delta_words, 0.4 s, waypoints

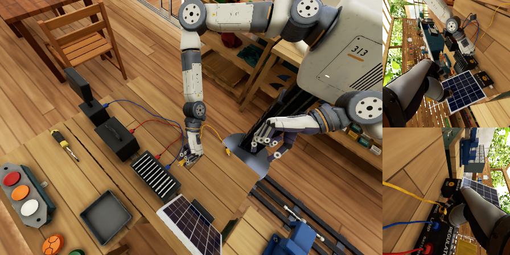R 36 703 224, -54 69 -47, 66 1 -75, 6, tips 15 31 125, 16 59 126, 7 45 63, -10 43 56, -22 42 51. L 234 419 163, -37 70 -61, 80 -9 -59, 18, tips 15 -24 124, 15 -70 126, 7 -44 74, -10 -40 66, -21 -39 60. Base. Camera 791, 8 87 48, 100 -9 0

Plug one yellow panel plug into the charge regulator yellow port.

R right 5 down 1 near 35 ccw 6 close 6t501509497i501491497m500500501r500500500l501499501 L right 0 close 1t501500500i500500500m500500499r500500500l500500500 B500500500
